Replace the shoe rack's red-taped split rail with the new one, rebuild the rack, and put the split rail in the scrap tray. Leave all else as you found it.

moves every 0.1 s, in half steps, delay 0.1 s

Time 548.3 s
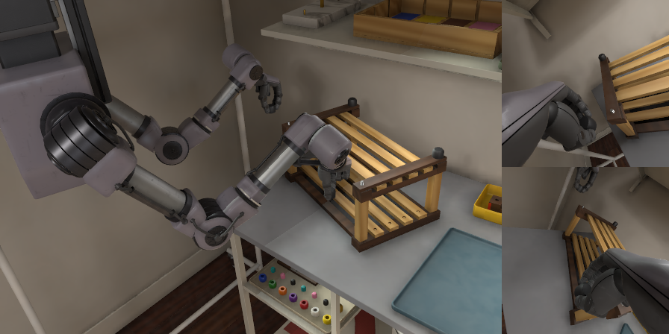C533 R532679496500600500518500598020t515530624i522563625m505565625r488542556l472539551e459664452 L498662591501600500436501423021t514471624i522436626m505435625r488457555l472460551e426657534

R522448501502494500500 L518484511499462498500
R522452501502494500500 L517488508499464498500
R529462499500492500500 L514496501499464498500
R539472501500492500500 L516504494500462500500
R546486499500492500500 L517512488500462502500
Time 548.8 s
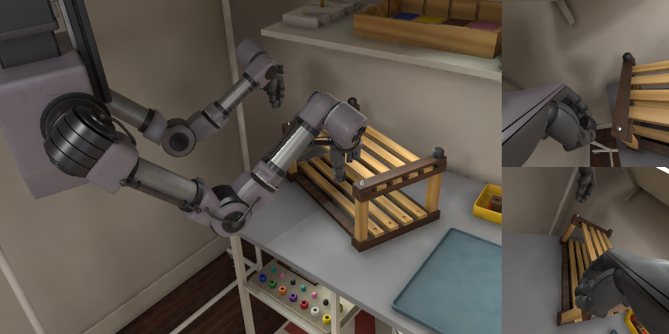C533 R539667497500600500511500599020t515530624i522563625m505565625r488542556l472539551e470656452 L503659593503600499466501406021t514471624i522436626m505435625r488457555l472460551e432651534

R550494498500492500500 L518516484500462502500
R552498498500492498500 L516520483500464502500
R551500500500492498500 L516520483501464502500
R543504500500492500500 L514520485501466502500
R533510502500494500500 L514520485500470502500
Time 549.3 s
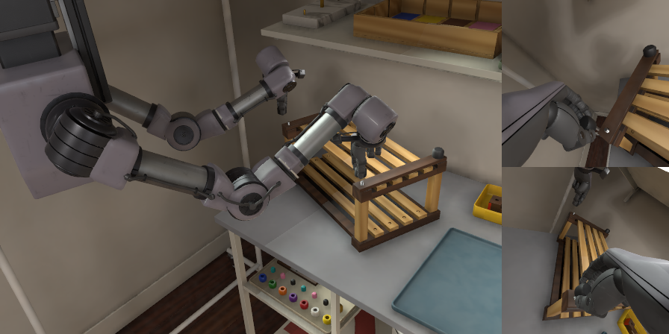C533 R552666496499600500503500600020t515530624i522563625m505565625r488542556l472539551e481645452 L507664589501600501500501400021t514471624i522436626m505435625r488457555l472460551e437645531

R518512502 L509520490500480500500
R506510501 L503516497500490500500
L500512498
hold
R500500500 Lt505472489
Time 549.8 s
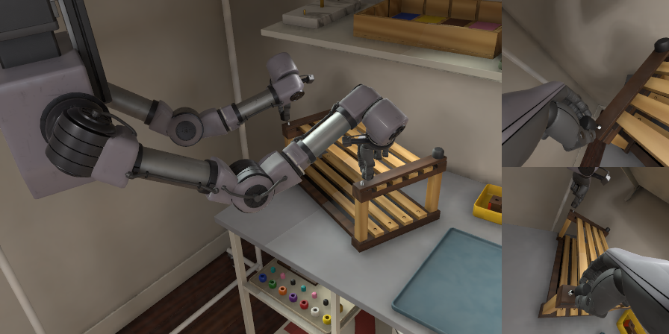C533 R555668497500600500501500600020t515530624i522563625m505565625r488542556l472539551e484640453 L509668587500600501513501401021t514471624i522436626m505435625r488457555l472460551e440642531

hold
hold
hold
R496502499 L502502500
R492504498 L504504501
